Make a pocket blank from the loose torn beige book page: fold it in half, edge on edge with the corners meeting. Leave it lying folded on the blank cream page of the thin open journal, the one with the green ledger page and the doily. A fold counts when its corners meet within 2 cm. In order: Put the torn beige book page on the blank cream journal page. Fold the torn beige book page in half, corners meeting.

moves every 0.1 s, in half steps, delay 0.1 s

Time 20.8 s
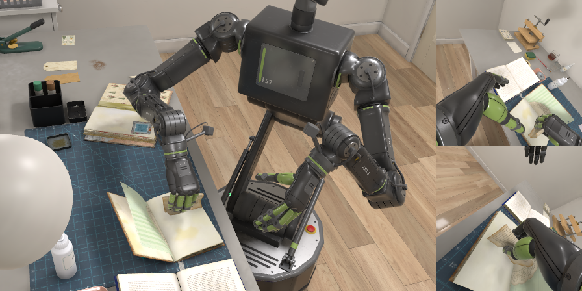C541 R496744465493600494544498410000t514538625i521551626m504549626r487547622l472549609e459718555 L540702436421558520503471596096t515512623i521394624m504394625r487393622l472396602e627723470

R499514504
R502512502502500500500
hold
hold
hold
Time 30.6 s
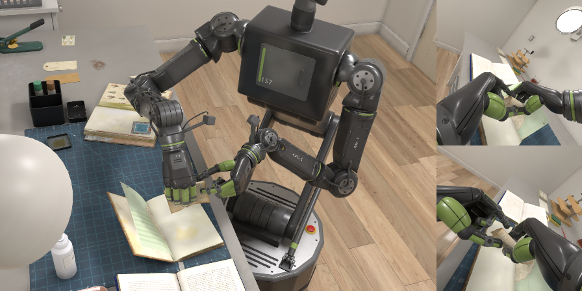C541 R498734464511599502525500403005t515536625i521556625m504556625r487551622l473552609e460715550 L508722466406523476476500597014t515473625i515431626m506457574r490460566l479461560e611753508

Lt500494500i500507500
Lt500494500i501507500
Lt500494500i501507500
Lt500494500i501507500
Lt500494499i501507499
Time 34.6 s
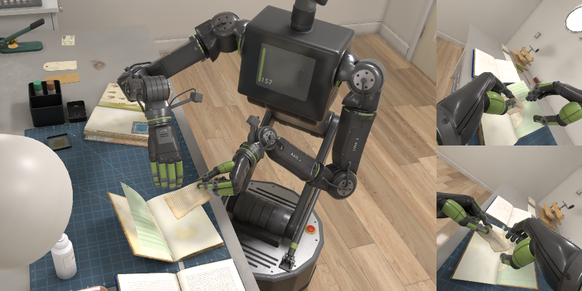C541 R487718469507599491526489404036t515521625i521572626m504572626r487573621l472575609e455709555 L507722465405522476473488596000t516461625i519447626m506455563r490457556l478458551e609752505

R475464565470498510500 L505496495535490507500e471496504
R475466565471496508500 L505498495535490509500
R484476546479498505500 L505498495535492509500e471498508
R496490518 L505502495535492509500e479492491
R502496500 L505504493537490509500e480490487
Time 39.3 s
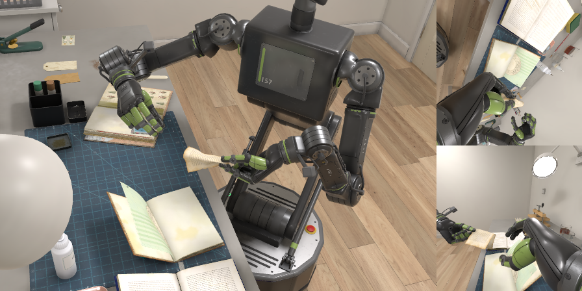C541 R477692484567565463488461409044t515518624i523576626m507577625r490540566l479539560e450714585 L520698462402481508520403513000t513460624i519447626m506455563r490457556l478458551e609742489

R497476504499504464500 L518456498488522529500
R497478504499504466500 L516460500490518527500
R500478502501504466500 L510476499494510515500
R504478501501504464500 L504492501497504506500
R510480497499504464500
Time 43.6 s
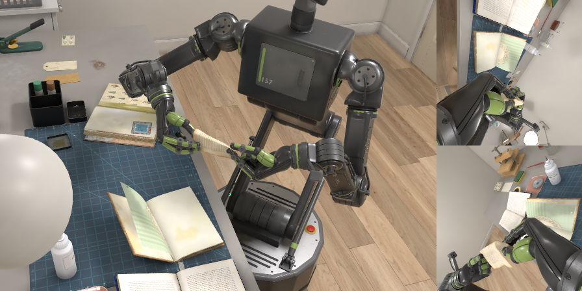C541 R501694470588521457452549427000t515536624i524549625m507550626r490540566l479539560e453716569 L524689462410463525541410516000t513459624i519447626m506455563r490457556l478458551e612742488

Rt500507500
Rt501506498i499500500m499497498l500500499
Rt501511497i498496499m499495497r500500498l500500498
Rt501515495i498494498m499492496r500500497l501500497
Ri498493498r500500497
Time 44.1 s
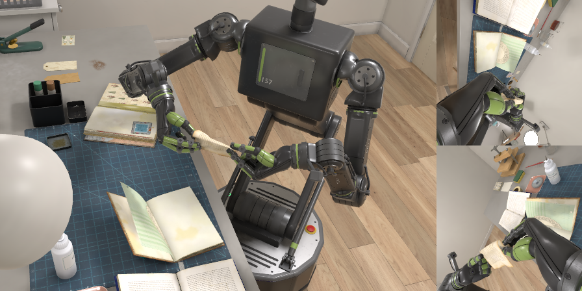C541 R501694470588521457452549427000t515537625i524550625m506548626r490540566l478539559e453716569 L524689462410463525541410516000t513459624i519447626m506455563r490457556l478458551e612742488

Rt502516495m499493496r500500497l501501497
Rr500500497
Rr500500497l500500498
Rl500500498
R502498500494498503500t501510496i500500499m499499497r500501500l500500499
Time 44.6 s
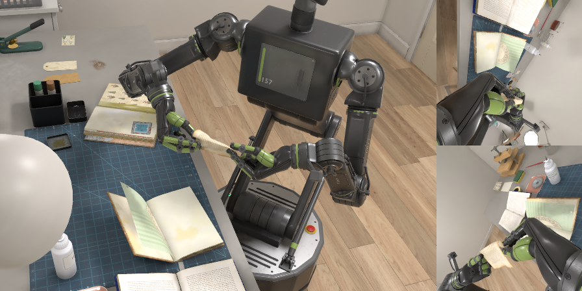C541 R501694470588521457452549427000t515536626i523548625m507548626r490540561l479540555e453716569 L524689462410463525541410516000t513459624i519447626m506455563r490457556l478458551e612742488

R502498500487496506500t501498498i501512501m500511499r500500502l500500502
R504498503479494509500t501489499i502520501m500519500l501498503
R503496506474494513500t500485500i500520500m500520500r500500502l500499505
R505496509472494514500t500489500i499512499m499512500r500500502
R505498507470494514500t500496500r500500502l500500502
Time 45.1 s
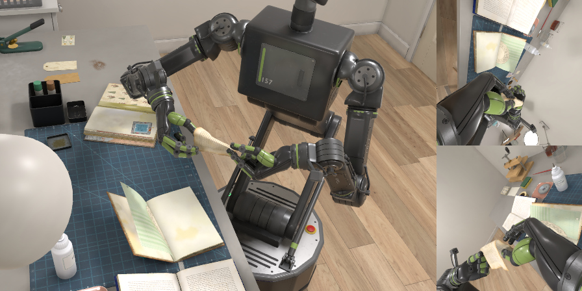C541 R501694471588521457452535419022t515528624i525566626m507566625r490540563l479538557e454719572 L524689462410463525541410516000t513459624i519447626m506455563r490457556l478458551e612742488

R505500505472494514500r500500502l500500501
R503498504472494514500r500500502
R503496504474494513500
R503498504479494509500
R504498503487496504500
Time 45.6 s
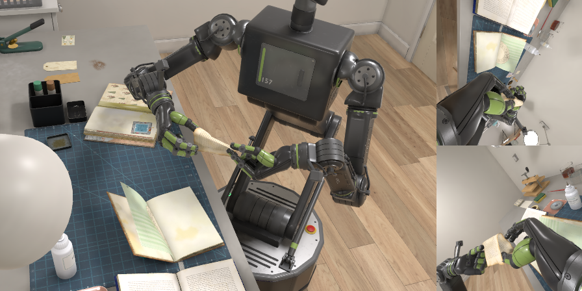C541 R502694472588522457455506411031t515524624i523570625m506570625r490540566l478539560e456724577 L524689462410463525541410516000t513459624i519447626m506455563r490457556l478458551e612742488

hold
hold
R478494515500500500500t500504500i500496500m500495500
R452490526500500502500
R444490529499498508500t500504500i500496500m500495500
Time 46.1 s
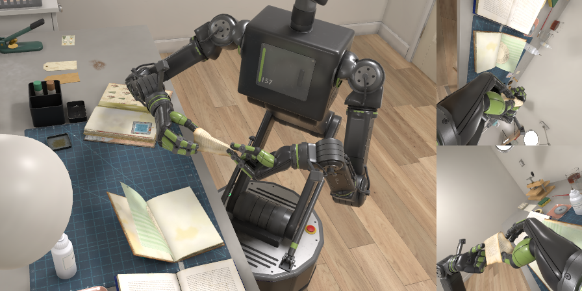C541 R500694473588521457456500410029t515525624i523569625m506569625r490540566l478539560e456724580 L524689462410463525541410516000t513459624i519447626m506455563r490457556l478458551e612742488

R450490526499498510500t500504500i500496500m500495500
R470494516499498508500t500504500i500496500 Le535486480
Rt500501500i501500500m500499500 Le568472461
Rt500505499i500498500m500497499r500500499l501501499 L504498501e579460456
Rt500501500i500499500m500499500r499500500 Le574454458
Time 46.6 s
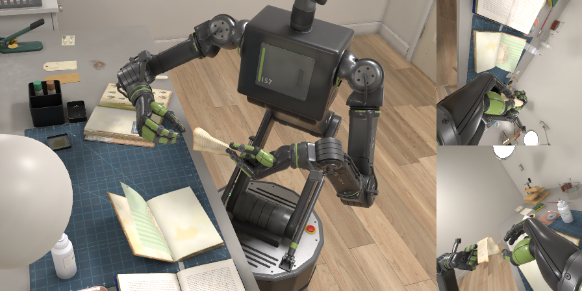C541 R489692478587526458457497410017t515531624i524563625m506562625r490540566l478539560e453720586 L524688462410463525541410516000t513459624i519447626m506455563r490457556l478458551e619739484

Rt500505499i499497499m500497499r500500499 Le570446461
Rt499498500i500501500m500501500r500500501l500500501 Le563442464
Rt499499500i500500501 Le559438466
Rt500498501 L504500501e552440471
Ri500499500 Le546434472
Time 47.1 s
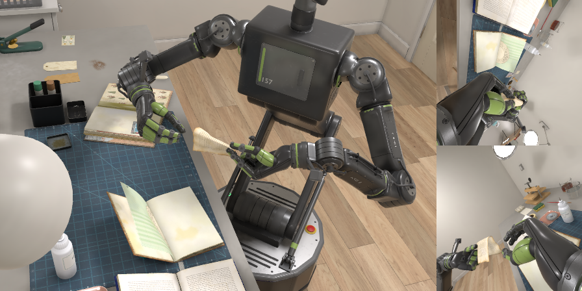C541 R489692478587526458457497410014t515532624i524563625m506561625r490540566l479539560e453720586 L524688462410463525541410516000t513459624i519447626m506455563r490457556l478458551e638725474

Le540432475
L502500502e531434478
Le527436481
L502498502500502498500e522436483
L502498500e518440486
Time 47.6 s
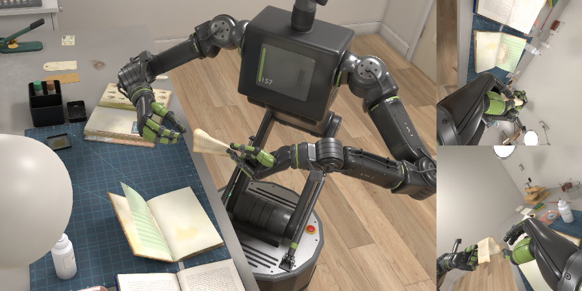C541 R489692478587526458457497410014t515532625i523562625m506562625r490540566l479539560e453720586 L524689462411463525542410516000t513459624i519447626m506455563r490457556l478458551e648707468

Le514442488
Le512444489
Le509444491
Le505446493
Le505450495
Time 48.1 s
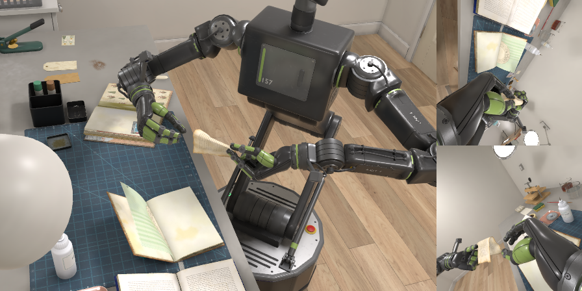C541 R489692478587526458457497410014t515532625i523562625m506562625r490540566l479539560e453720586 L524688462411463525541410515000t513459624i519447626m506455563r490457556l478458551e651691464

Re498494502 L502498502e503456496
Le498462498
Re499492504 Le498462498
Re498498502 Le498464498
R500498502499500504500 L500504502503498496500
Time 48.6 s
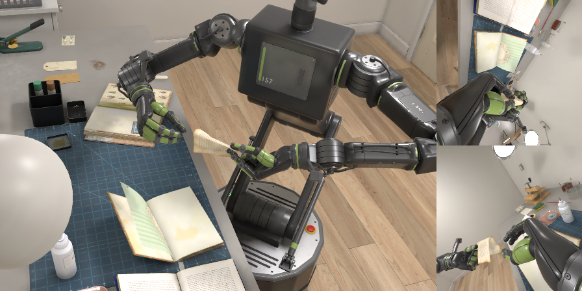C541 R489692478587526458457497410014t515532625i523562625m506562625r490540566l479539560e453719586 L524688462411463526541410515000t513459624i519447626m506455563r490457556l478458551e652679463

R492498503500496516500 L491520507510492489500
R488502502500494530500 L481538509519486482500
R486504502499494536500 L479544509521482479500
R490506501499492536500 L481546509521482479500e427394502
R494504501497492536500 L481546508523482479500e425418506
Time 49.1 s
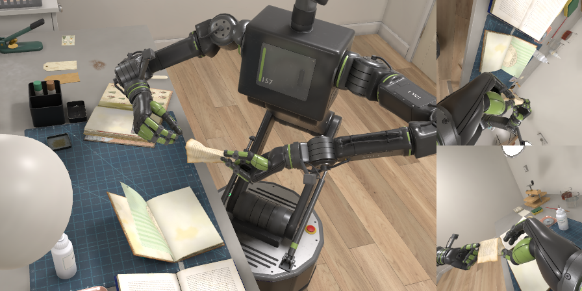C541 R487694478582541461462489408014t515532625i523562625m506562625r490540566l479539560e451716585 L520696463405471514530405508000t513459624i519447626m506455563r490457556l478458551e643660462

R496504499497492536500 L481548506523482477500e418432509
R498506498499494536500 L479544505521482477500e418440513
R499506496499494536500 L479544507521482479500e420454513
R500506498499492538500 L479544509523482479500
R500506498499492538500 L479544509523482479500
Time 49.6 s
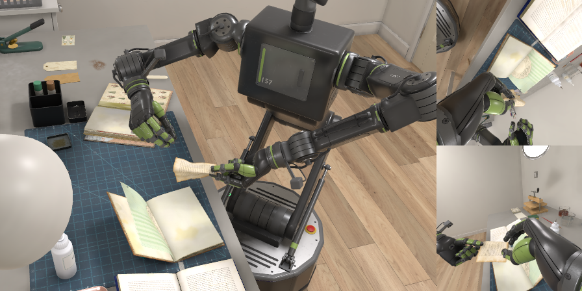C541 R484697478567566466475477406014t515532625i523562625m506562625r490540566l479539560e449711581 L514709464401489493511401490000t513459624i519447626m506455563r490457556l478458551e622643465

R500506498497492536500 L479548507523482479500
R501506496497494536500 L481548508523484479500t504481493
R503508496499494536500 L485550506521486479500
R503508496499492536500 L490552503519488480500
R504512497499492536500 L496550499514494484500
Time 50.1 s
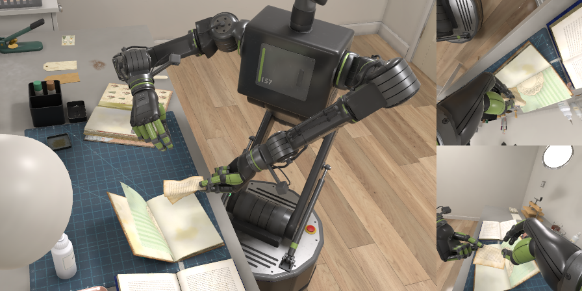C541 R483700477543585469491470405014t515532625i523562625m506562625r490540566l479539560e447707577 L508724465403512478495405470000t513459624i519447626m506455563r490457556l478458551e603639468

R505516495501494536500 L503546494510498487500
R507520493501494536500 L507538491505498493500
R510530489503496535500 L510532489503500496500
R514544484506498531500 L510526487502500498500
R519554480509502525500 L510524485
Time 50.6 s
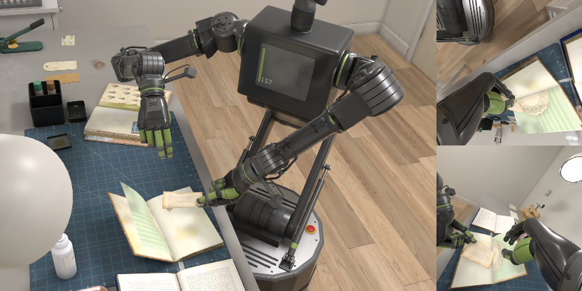C541 R483706475514595472507471405014t515532625i523562625m506562625r490540566l479539560e448705572 L508736463406524476487409462000t512457624i519448626m506455563r490457556l478458551e598645466

R521556479512504514500 L508522485
R523556477513506506500 L510524485
R523558477512508502500 L510522485
R523556479512510502500 L510518487
R521556479512510502500 L505510493
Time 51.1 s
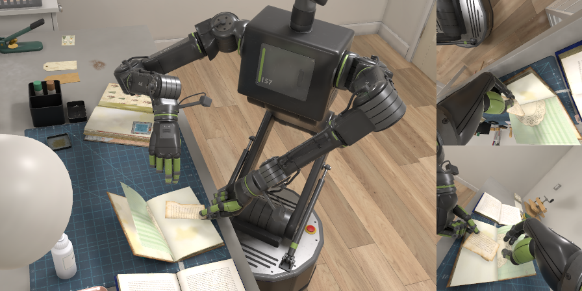C541 R487722469501598482507482402014t515532625i523562625m506562625r490540566l479539560e452710563 L510743459406524476487409461000t512457624i519447626m506455563r490457556l478458551e600652463

R521550481510508501500
R513530490506504501500 L502498502
hold
R502498502500500500500
hold
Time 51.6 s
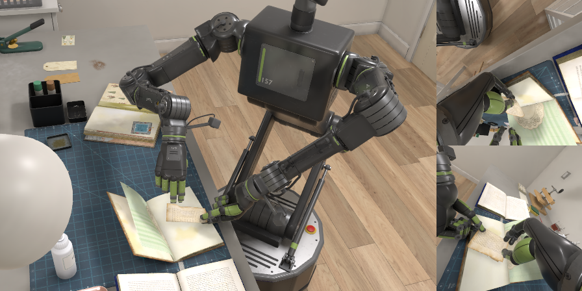C541 R491733466500599489501489401014t515532625i523562625m506562625r490540566l479539560e456713557 L511745457406524476487409461000t512457624i519447626m506455563r490457556l478458551e601654462

hold
hold
R500514484513496496500
R498530467526494489500
R500536468526494489500
R501532478517494494500
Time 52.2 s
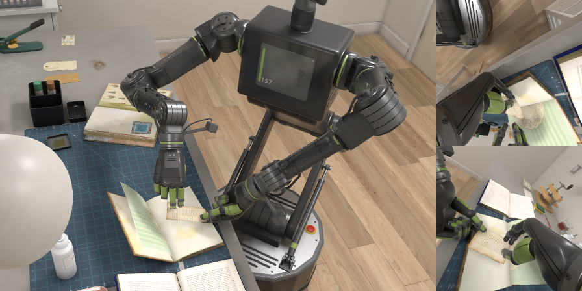C541 R491737463504600499503499400014t515532625i523562625m506562625r490540566l479539560e458713553 L511745458406524476487409461000t512457624i519447626m506455563r490457556l478458551e601654462

R501528490
R502522498502500500500
R502522502 L502500502
R502520502
R500522500 L502502500
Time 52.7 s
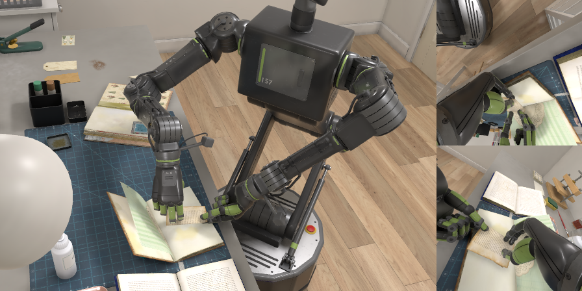C541 R491745460507599508506508400014t515532625i523562625m506562625r490540566l479539560e461714549 L511745458406524476487409461000t512457624i519447626m506455563r490457556l478458551e601654462

R500520500 L500502500
hold
R502502502
L502498502
hold
hold
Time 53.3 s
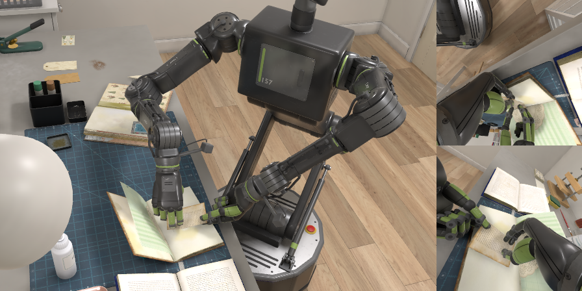C541 R491749460506599508506507400014t515532625i523561625m506562625r490540566l479539560e461716550 L511746457406524476487409461000t512457624i519447626m506455563r490457556l478458551e600654462

hold
R502500502
R502506502
R502510502
R502514502
R502516502m501501501
Rt500501500
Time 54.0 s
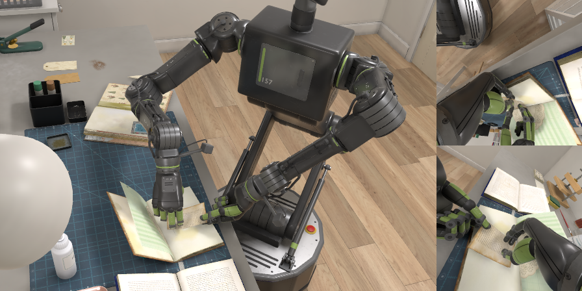C541 R491750460507600507506506400014t515531625i523560625m506561624r490540566l479539560e461716550 L510746458406524476487409461000t512457624i519447626m506455563r490457556l478458551e600654462

Ri501502501
hold
hold
Rt499502499i500503501m500503501
Rm500503502
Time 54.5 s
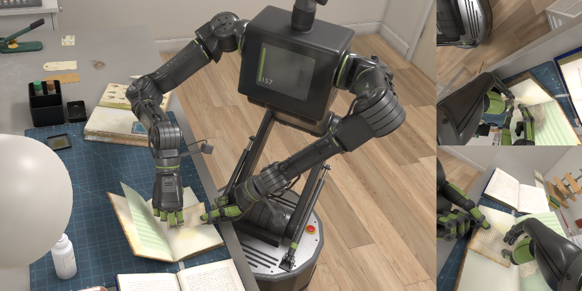C541 R491750460507600506506506400014t515531625i524560625m507560625r490540566l479539560e461716550 L511746458406524476487409461000t512457624i519447626m506455563r490457556l478458551e600655462

R501514506i500504502
Rm500504502
hold
Ri501505501
Rt500499501
Ri501505501m500504502
Ri501505501 Lt504486495i500516493m500500501r499500501l500500501
L502496500t504498498i499504497m500501505r500502503l501501503
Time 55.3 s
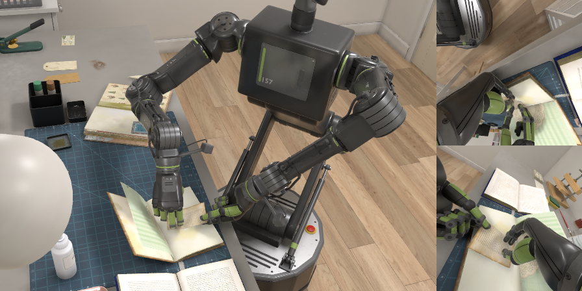C541 R491749460507600506506506400013t514532625i524560625m506561625r490540566l479539560e461716550 L511746458406524476487409461000t512457624i519447626m506455563r490457556l478458551e600655462

Ri501506501 L502492502t504511500i498491499m500501509r500503506l501502507
Rt501500499m500505502 L502492502t505516501i499487500m500501506r500502508l500502504
Ri501506502 L506492503t503515501i498486500
L512496504t501508500i498488500m500500502l500500502
L517500506t500502500i498489500r500500502
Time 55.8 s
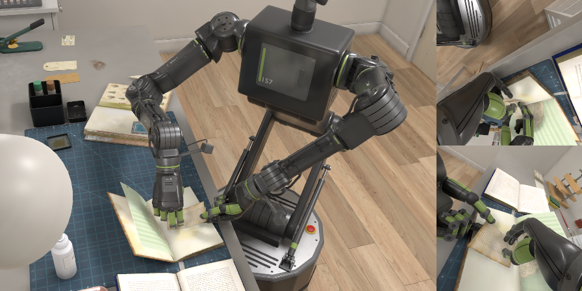C541 R491749460506600506506506400013t515533624i524561625m506561625r490540566l479539560e461716550 L511744457406524476487409461008t515471624i516439625m507457571r490460564l478461556e601653462

Rt500500501 L519500507i498490501m500500502
L523498507500502500500i499491501m500500502l501500501
L529492506500506500500i499494501
L538486505500508498500i499496501l500500501
L544478500498512498500i500503501
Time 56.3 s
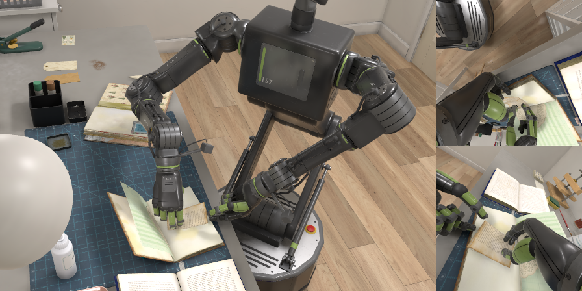C541 R491749460507600506506506400013t515533625i524561625m506562625r490540566l479539560e461716550 L516743459406524478486409461016t515473624i514428625m507457574r490460566l479461559e606652462

Ri501506502 L549470493496518497500i501506500
L557460483495524495500e585490501
Rm501504503 L562452476493526493500e596498505
Rm501504502 L567450471493528491500e606516506
Ri501506501 L567448469491530491500e604528510
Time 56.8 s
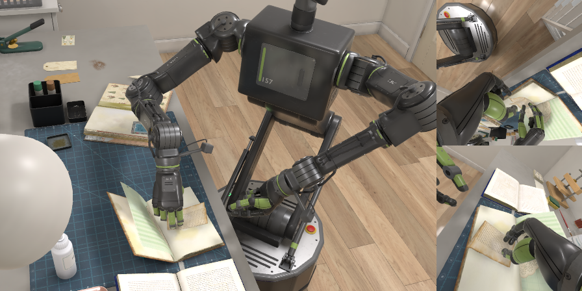C541 R491749460507600506506506400013t515533625i524561626m506562625r490540566l479539560e461716550 L531734457404527494476408468014t515473624i515432625m507457574r490460566l478461559e626649462

L567448469491532491500e593540511
L552460477493524493500e563536509
L526480487497512496500
hold
hold
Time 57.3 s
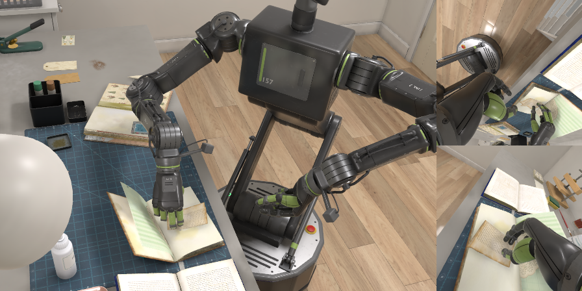C541 R491749460506600506506506400014t515533625i524561625m507562625r490540566l479539560e461716550 L546724451407534513464409481014t515473624i515433625m507457574r490460566l478461559e646656464

hold
Rm500504502
hold
L496500499
hold
hold
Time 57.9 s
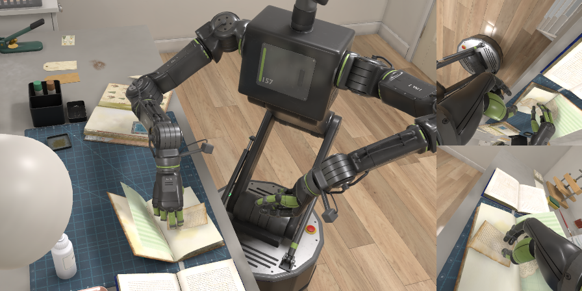C541 R491749460506600506506506400014t515533625i524562625m506562625r490540566l479539560e461716550 L545724451407534513464409481014t515473624i515433625m507457574r490460566l478461559e646656464

L500498502
Ri501506502
R501514504
R501510504
R502506502502498498500m500505502
R500504502502488498500i501506501m500504502
R498504502502478500500
R498502502502470500500
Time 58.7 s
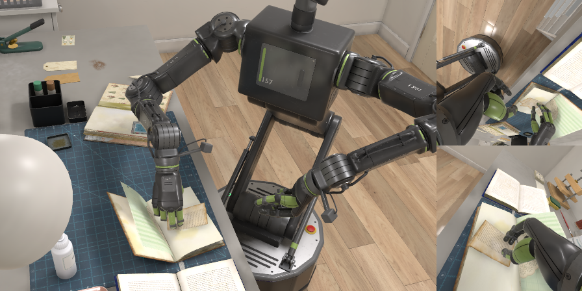C541 R491749460507600507509506401014t515533625i524562626m506562626r490540566l479539560e461716550 L545724451407534513464409481014t515473624i515433625m507457574r490460566l478461559e645656464

R498502502502468500500i501504501
R498502500500468500500
R500502500500470500500i501502500m500503501
R500502500500476500500i501501500
R500502502500480500500i501500500
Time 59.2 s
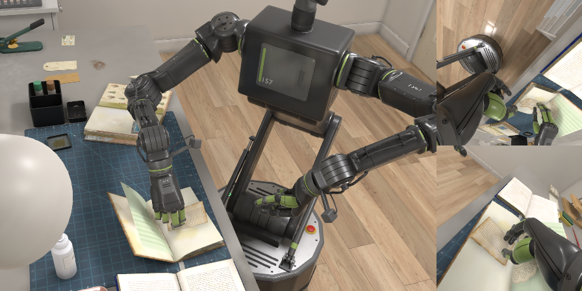C541 R490749460504600509536507407016t515532625i524565626m506563626r490540566l479539560e461714549 L545724451407534513464409481014t515473624i515433625m507457574r490460566l478461559e645656464

hold
Ri500499500m500502501
Ri500498500m500502500
Rm500501500
Ri499498500
R502500502i499498499
R502492502i499497499
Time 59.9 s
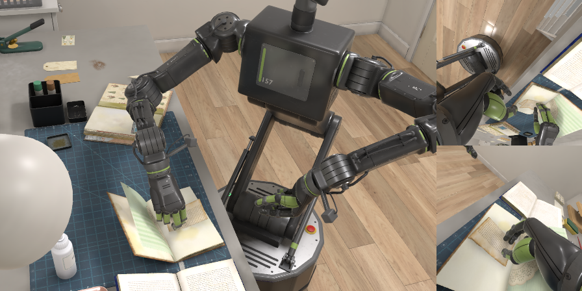C541 R490749459504600509544506410016t515532625i524563626m506563626r490540566l479539560e461714548 L545724451407534513464409481014t515473624i515433625m507457574r490460566l478461559e646656464

R504478501m500499500
R508466501i500499500
R514462504m500498499
R527468508500504500500i500501500
R543476512500510500500
